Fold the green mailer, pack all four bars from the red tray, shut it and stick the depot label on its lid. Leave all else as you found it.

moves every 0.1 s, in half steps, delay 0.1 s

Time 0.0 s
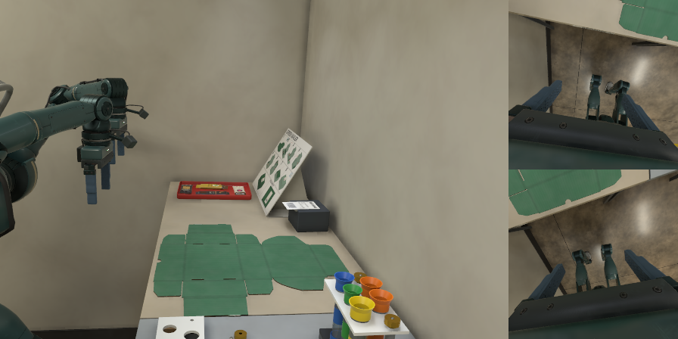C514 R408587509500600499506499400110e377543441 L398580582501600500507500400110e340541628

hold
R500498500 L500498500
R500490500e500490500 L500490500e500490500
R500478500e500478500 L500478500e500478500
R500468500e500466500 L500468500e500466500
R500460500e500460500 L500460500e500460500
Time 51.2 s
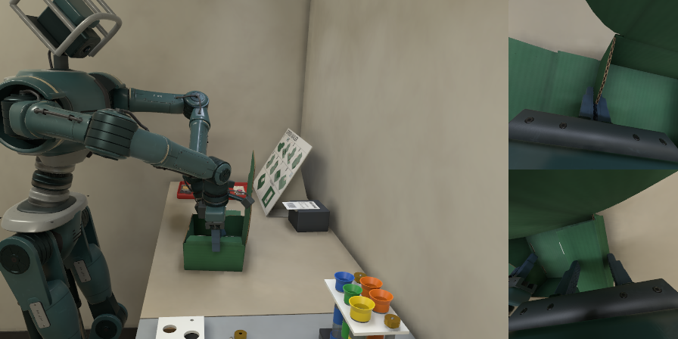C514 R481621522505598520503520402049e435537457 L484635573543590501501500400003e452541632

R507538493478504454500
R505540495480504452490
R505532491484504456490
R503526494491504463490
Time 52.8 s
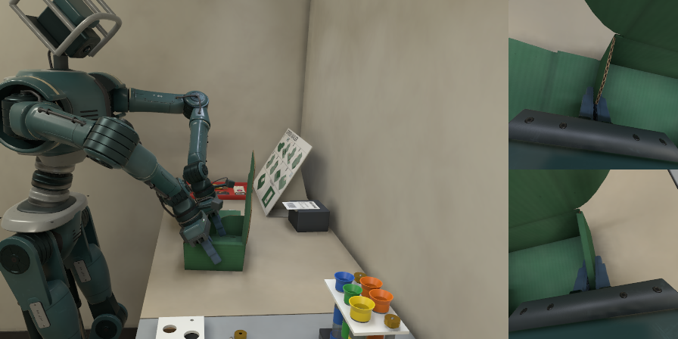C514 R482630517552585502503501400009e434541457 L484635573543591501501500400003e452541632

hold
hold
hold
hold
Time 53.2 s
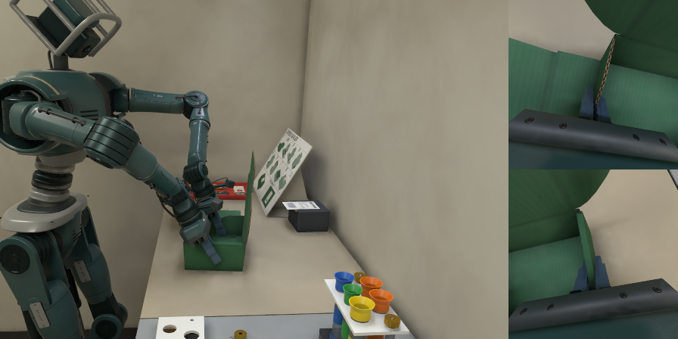C514 R482630517552585502503501400009e435541457 L484635573543591501501500400003e452541632

R500518500498502502508
R500528500
R500534500498502502508
R500536500
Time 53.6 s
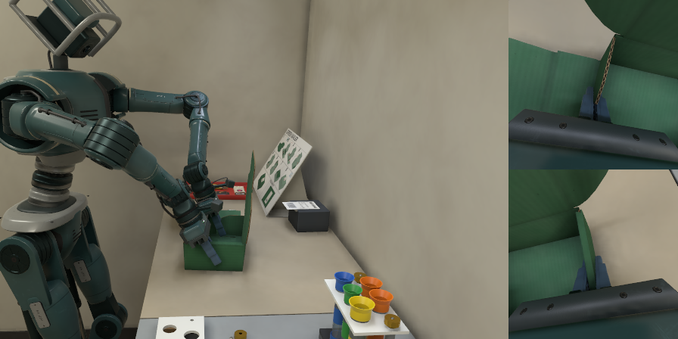C514 R482632517552585502503501400010e435543457 L484635573543591501501501400003e452541632

R502530500
R502528500
hold
R504526499
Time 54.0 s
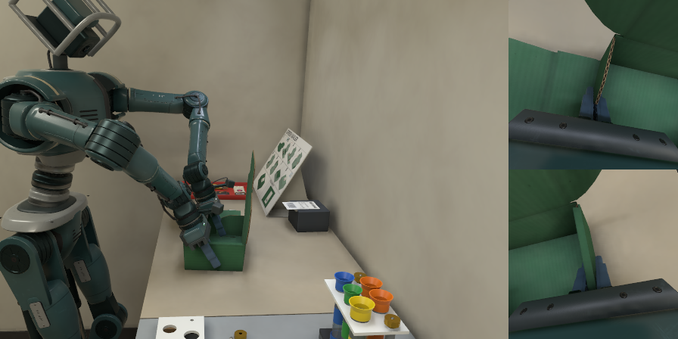C514 R482633517550586502502501400011e435543458 L484635573543591501501501400003e452541632

R504526499498500496508
R504524499
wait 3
R504528499499500496490
R504530499499500496510
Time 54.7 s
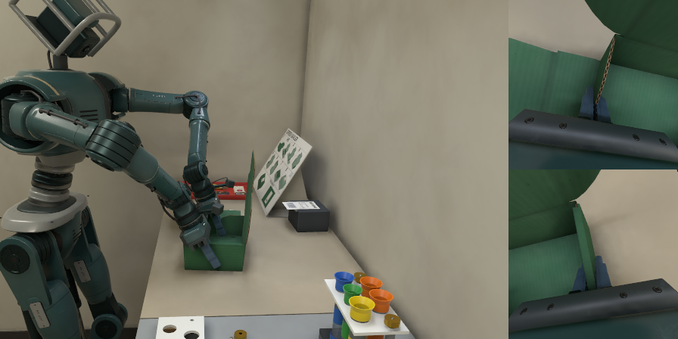C514 R482634517550586501502500400011e435543458 L484635573543591501501500400003e452541632

R504532499498500496505
R504532499498500496500
R504530499
hold
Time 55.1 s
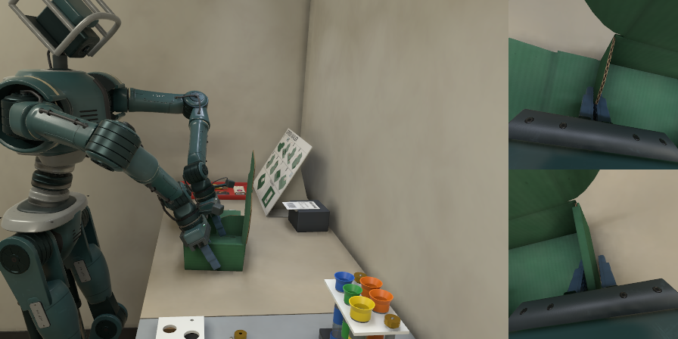C514 R482634517550587502502501400021e435543458 L484635573543591501501500400003e452541632

hold
hold
hold
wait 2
R504530498497500494485 L498516502498500502511
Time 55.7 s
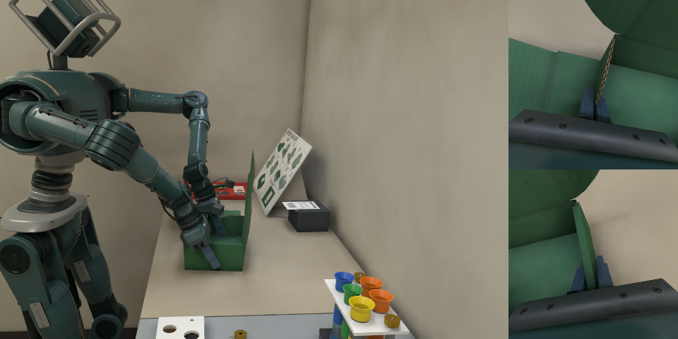C514 R482634518549587502503501400015e435543458 L484635573543591501501500400003e452541632

L500510498
R506530497 L501498492499498504523
L499476496502498512500
L498450498499500520507
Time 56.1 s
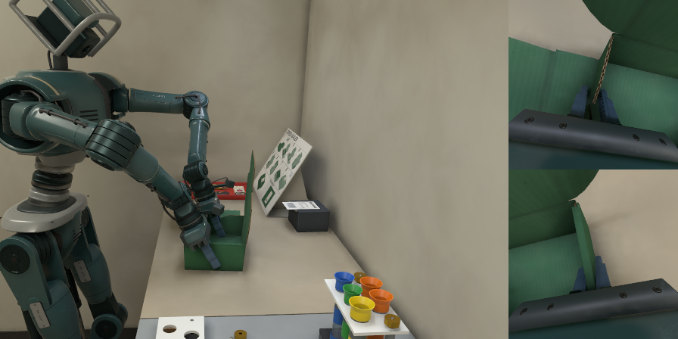C514 R482634517549587502503501400009e435543458 L484633572539592501502500400026e452539632

L495424505496500533500
L493408511491502539492
L492416533485504538500
L492438564480504535482
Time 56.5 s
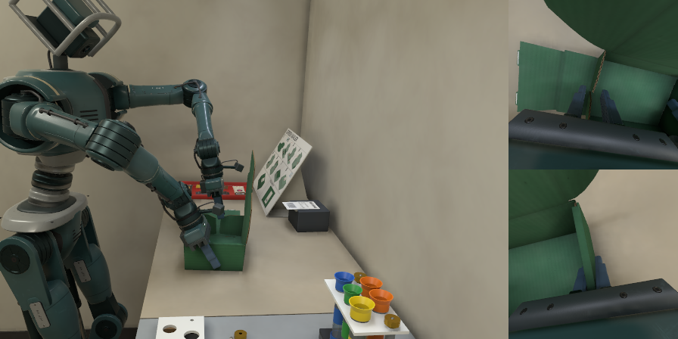C514 R482634517549587502503501400009e435543458 L482616576516599495501495400021e449529642

L493466588479502529500
L494484599478502521496
L497504603477502513500e436518597
L501518603478500505493e432524587
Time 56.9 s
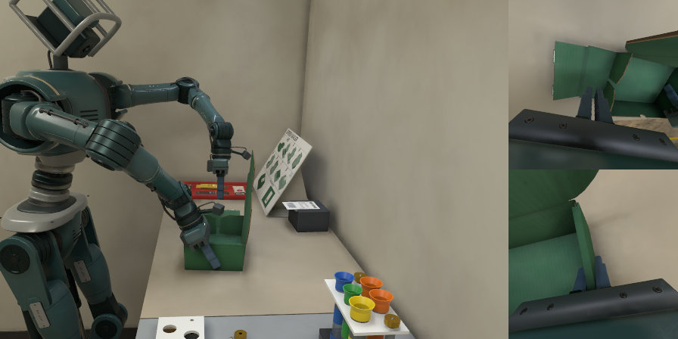C514 R482634517549587502503501400009e435543458 L479611596501598479502479402007e437531663

L502534598478500501500e429530578
L503546590480500499500e439532560
L504568560486500500500
L505582526
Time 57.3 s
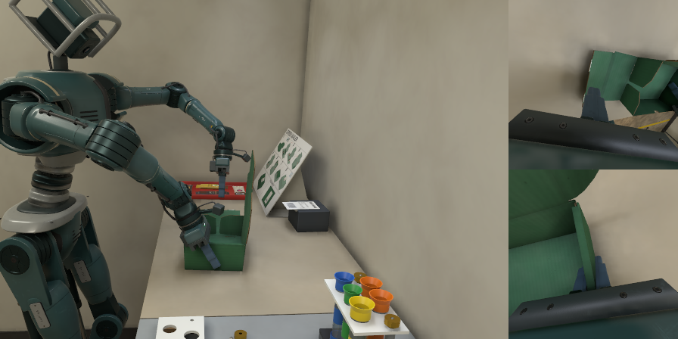C514 R482634517549587502503501400009e435543458 L479618613501594466502466406000e427536674

L503568506
L504534499
hold
L504504499
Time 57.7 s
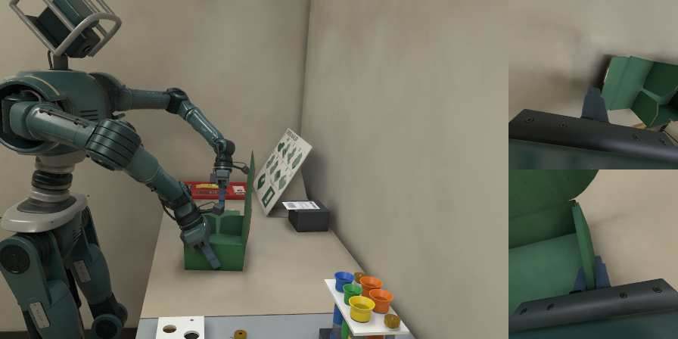C514 R482634517549587502503501400009e435543458 L479629614501594465502465406000e427542674

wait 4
L506504499
hold
hold
L504504499
hold
R504528499 L504506498
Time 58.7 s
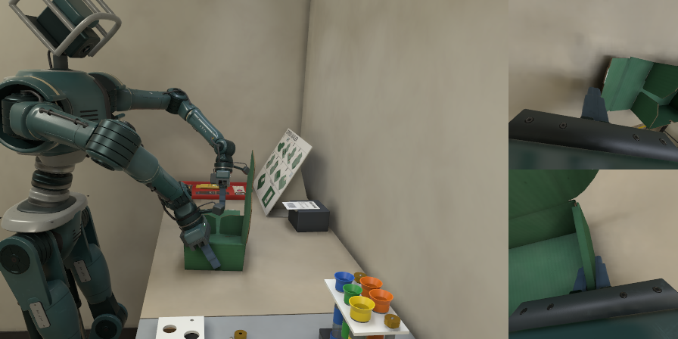C514 R482634517549587502503501400009e435543458 L479629614501594466502466406000e427542674

R504524499 L499520492500498502500
R504518499 L496530484500496502510
L497512474
L502484467500500500524
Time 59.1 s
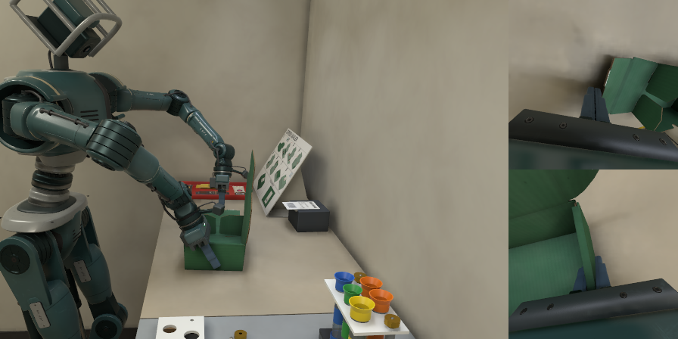C514 R482634518549587502503501400009e435543458 L479633612501594466503466406004e428543673

L501466462
L503462463500500500521
L503458463
L503456461500500500521e515472488
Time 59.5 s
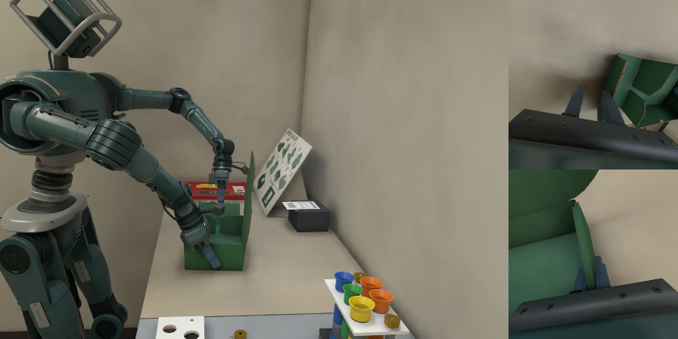C514 R482634518549587502503501400009e435543458 L479624604501594466503466406039e431540671

L502456455502500500500
L504460449504500501521
L503470441506500501500
L504480433508500501520
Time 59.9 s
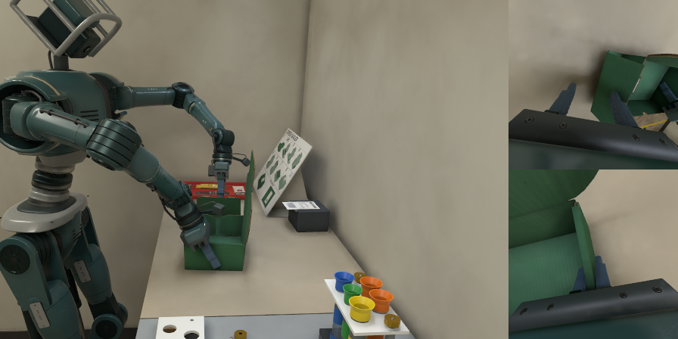C514 R482634518549587502504501400009e435543458 L479616595501595468503468405066e434535667

L503496431510500501500
L503508431510500501500
L504520433508500501500
L504526435506502501487
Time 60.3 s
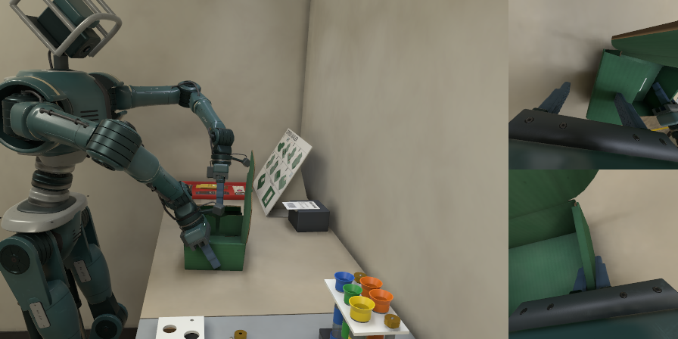C514 R482634518549587502504501400009e435543458 L480615581501597474504474404082e442533656

L503528443
L502526453502500500475
L502524469504500498500e515500462
L502524482509500491487e514492464
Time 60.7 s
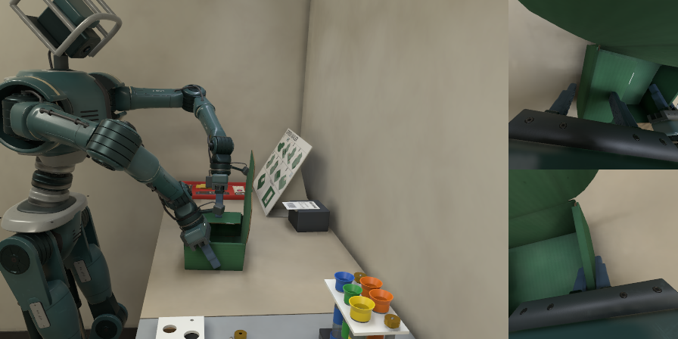C514 R482634518549587503504501400009e435543458 L480621569502597477504477403054e449535643

L505528495517500478500
L505534505524498465492
L505538511527496458500
L505538511525494457489
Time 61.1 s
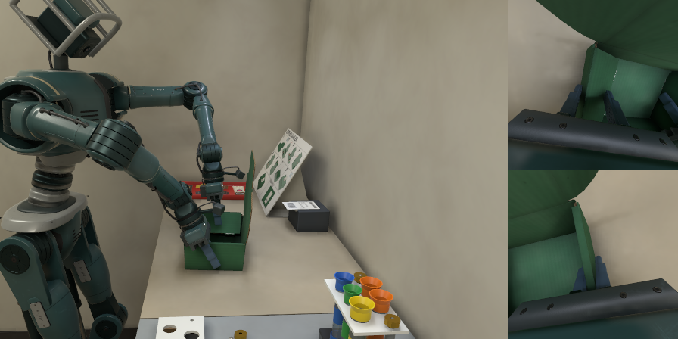C514 R482634518548587502504501400009e435543458 L481626569524597492501491400040e452532635

Re501520504 L505532511519494457500e507534475
Re501520504 L505524511511496462492e503548494
L503520512505496473500
L503518508502498486486
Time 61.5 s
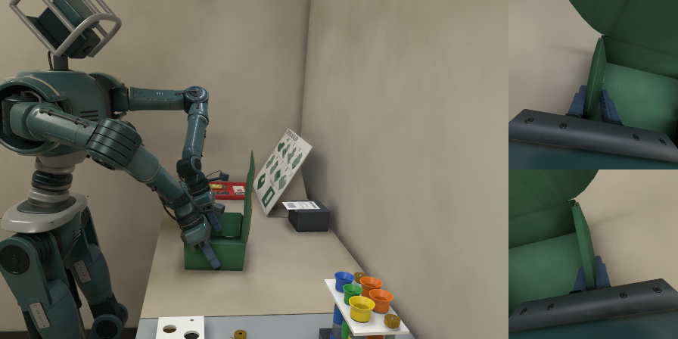C514 R482634518548587502504501400009e435543458 L481630571550587501503499400025e453538631

L503516512
L503514512500500500490
L503512510500500502492
L503510510500500502493
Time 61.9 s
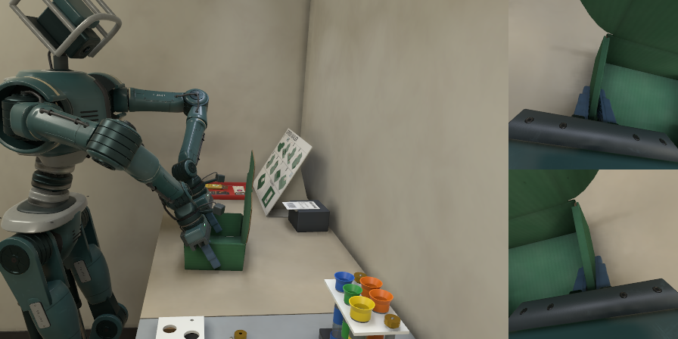C514 R482634518548587502504501400009e435543458 L481631572552585501503500400011e453539632

L503508508500500502494
L503508506500500502495
L505508505500500502495
hold
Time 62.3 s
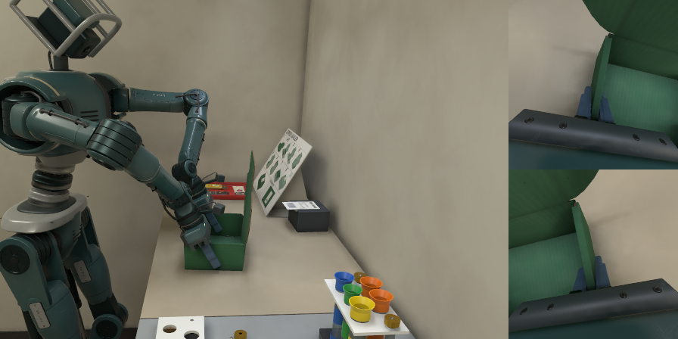C514 R482634518549587502504501400009e435543458 L481631573552585502503500400009e453539632

hold
hold
hold
hold
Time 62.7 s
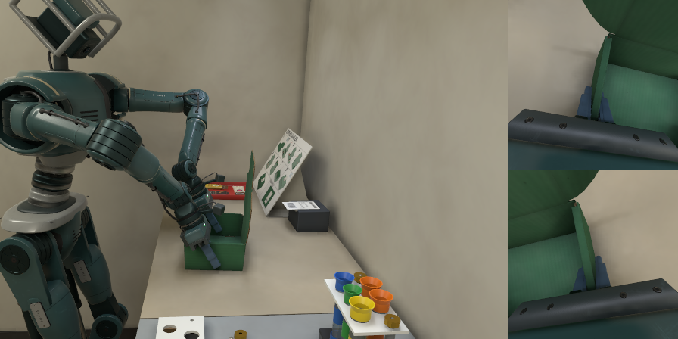C514 R482634518549587502504501400009e435543458 L481631573553585502503500400008e453539631

hold
L502518504498500502508
L502528504
L502536504
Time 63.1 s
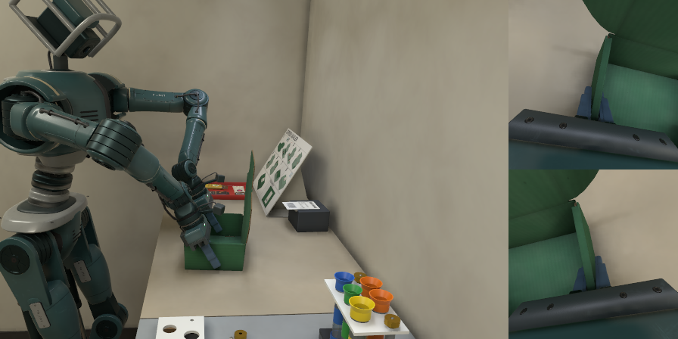C514 R482634518549587502504501400009e435543458 L481632573553585502503500400009e453540631

L502538504501500504508
L504538503
hold
hold
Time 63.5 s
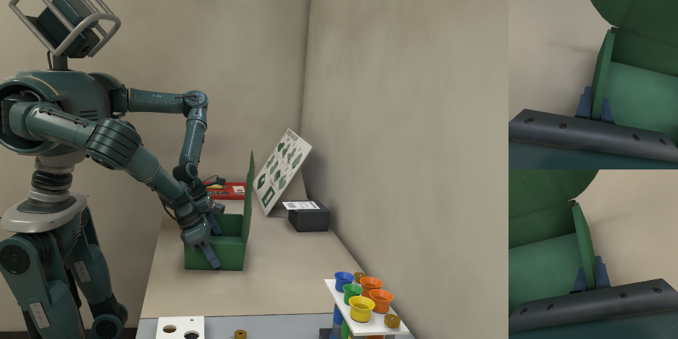C514 R482634518549587502504501400009e435543458 L481634573550586502504500400010e453541631

L507530505499500496500
L507530505499500496490
L507532505
L507532505499500496510
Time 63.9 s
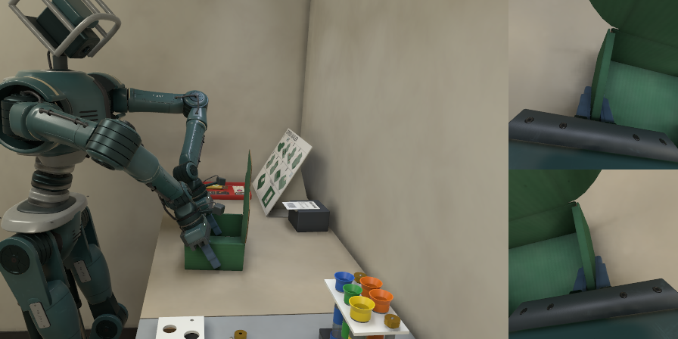C514 R482634518549587502503501400009e435543458 L481634573550587502504500400009e453541631

L506534503499500496505
R504504499500500500500 L504504501502500500500
L504502503502500500500
L508504501
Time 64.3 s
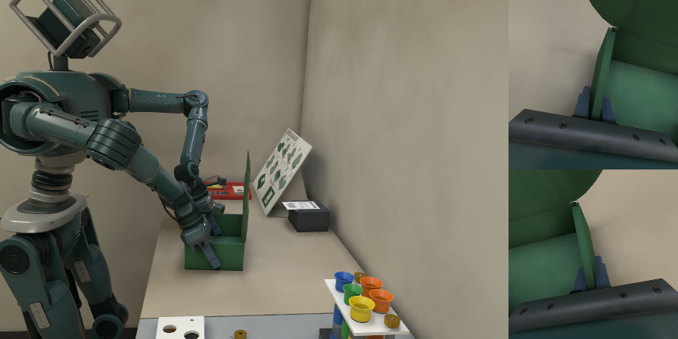C514 R482634518549587503504501400009e435543458 L480634572548588501503500400014e453540632

L504506503501498496495
hold
R504502498500500498511 L504504501499500496510
R508498497499500494500 L505504507501500492500
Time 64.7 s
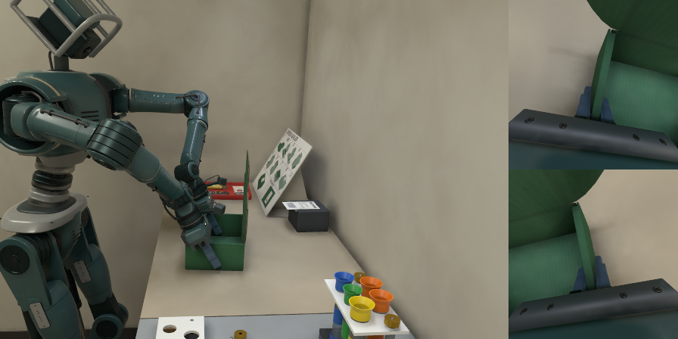C514 R482634518548587502504501400010e435543458 L481634573549587502504500400010e453540631

R511490495498500496518 L505496509501498494521
R509478495497500508500 L503482510501498508500
R507450495497500525514e500456498 L501454508499498524514e497486510
R501416494499500538500e492458487 L499414508499500538500e489424528
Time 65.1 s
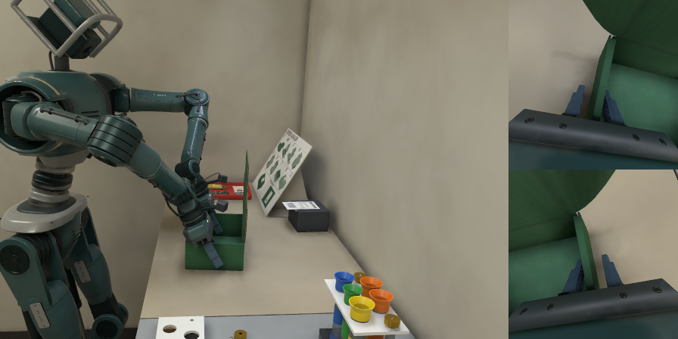C514 R484628517543590501504499400041e435538458 L481629574544590503505501400041e452537634

R493402479502500544504e478464472 L489402524496500545511e481418545
R479418446509498537500 L467426555497500537500e469438570
R471442415514498529500 L445464588497500527507
R463462396515498520500 L439490610500500516500
